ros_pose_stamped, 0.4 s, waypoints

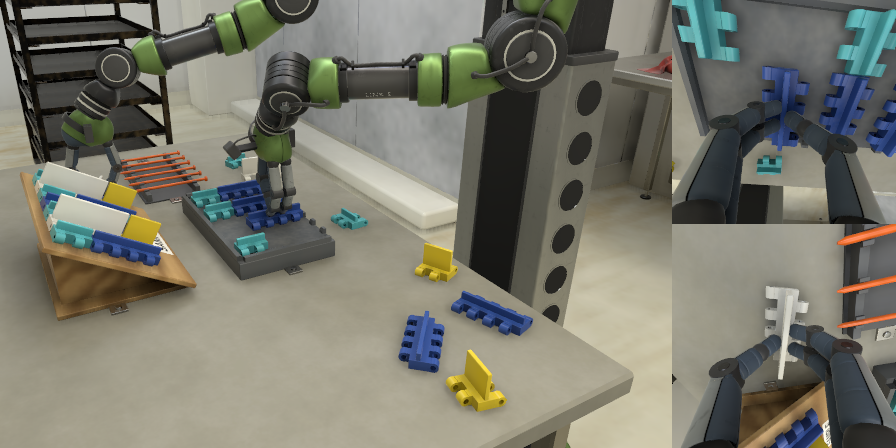R 648 -375 46, 0 1 -100, -99 13 0, 6, tips 0 -11 145, 12 13 146, -12 11 147. L 404 -85 64, 0 0 -100, 0 -100 0, 2, tips 0 9 145, 12 -10 146, -12 -10 146. Base. Camera 802 807 482, -46 -78 -42, -86 50 1
right_pose: {position: {x: 0.6477, y: -0.3754, z: 0.0458}, orientation: {x: -0.660, y: 0.751, z: 0.003, w: 0.002}}
right_gripper: {position: 0.0064}
right_thumb: {thumb_x: 0.0000, thumb_y: -0.0114, thumb_z: 0.1455}
right_index: {index_x: 0.0115, index_y: 0.0132, index_z: 0.1463}
right_middle: {middle_x: -0.0115, middle_y: 0.0109, middle_z: 0.1468}
left_pose: {position: {x: 0.4043, y: -0.0846, z: 0.0636}, orientation: {x: -1.000, y: 0.002, z: -0.002, w: 0.002}}
left_gripper: {position: 0.0018}
left_thumb: {thumb_x: 0.0000, thumb_y: 0.0086, thumb_z: 0.1446}
left_index: {index_x: 0.0115, index_y: -0.0103, index_z: 0.1461}
left_middle: {middle_x: -0.0115, middle_y: -0.0104, middle_z: 0.1460}
base: {forward: 0.0000, left: 0.0000, turn_left: 0.000}

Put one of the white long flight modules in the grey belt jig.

right_pose: {position: {x: 0.6476, y: -0.3750, z: 0.0454}, orientation: {x: -0.662, y: 0.750, z: 0.002, w: 0.002}}
right_gripper: {position: 0.0002}
right_thumb: {thumb_x: 0.0000, thumb_y: -0.0062, thumb_z: 0.1439}
right_index: {index_x: 0.0115, index_y: 0.0101, index_z: 0.1453}
right_middle: {middle_x: -0.0115, middle_y: 0.0065, middle_z: 0.1458}
left_pose: {position: {x: 0.4043, y: -0.0846, z: 0.0596}, orientation: {x: -1.000, y: -0.001, z: 0.002, w: -0.001}}
left_gripper: {position: 0.0000}
left_thumb: {thumb_x: 0.0000, thumb_y: 0.0018, thumb_z: 0.1417}
left_index: {index_x: 0.0115, index_y: -0.0048, index_z: 0.1441}
left_middle: {middle_x: -0.0115, middle_y: -0.0050, middle_z: 0.1440}
base: {forward: 0.0003, left: -0.0003, turn_left: -0.001}
